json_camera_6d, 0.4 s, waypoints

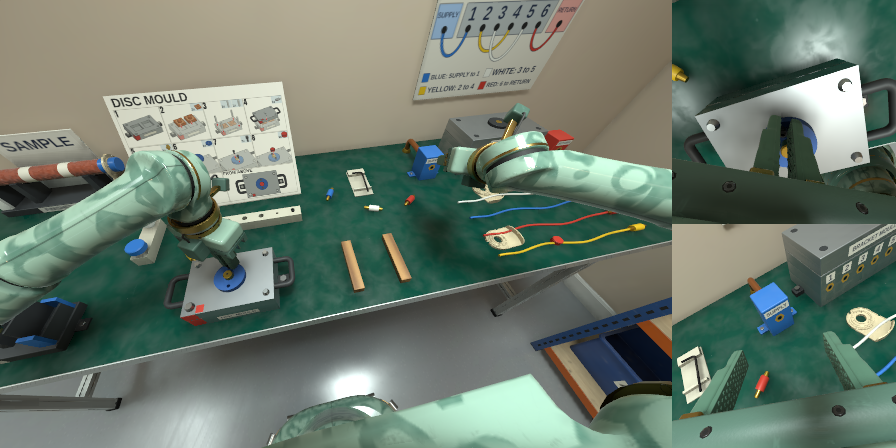R 289 -142 520, 15 -27 95, 98 16 -11, 77. L -217 75 456, 0 63 77, 95 25 -20, 9. Base. Head -12 51. Camera 487, 0 -63 -78
{"right": {"position": [0.289, -0.142, 0.520], "rotation": [0.122, -0.948, -0.294, 0.981, 0.160, -0.110], "gripper": 0.077}, "left": {"position": [-0.217, 0.075, 0.456], "rotation": [0.326, -0.732, 0.599, 0.945, 0.253, -0.205], "gripper": 0.009}, "base": [0.000, 0.000, 0.000], "head": [-0.208, 0.889]}

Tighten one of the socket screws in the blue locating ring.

{"right": {"position": [0.289, -0.142, 0.519], "rotation": [0.122, -0.948, -0.295, 0.981, 0.160, -0.110], "gripper": 0.077}, "left": {"position": [-0.217, 0.077, 0.455], "rotation": [0.391, -0.714, 0.580, 0.920, 0.301, -0.249], "gripper": 0.024}, "base": [0.000, 0.000, 0.000], "head": [-0.207, 0.889]}
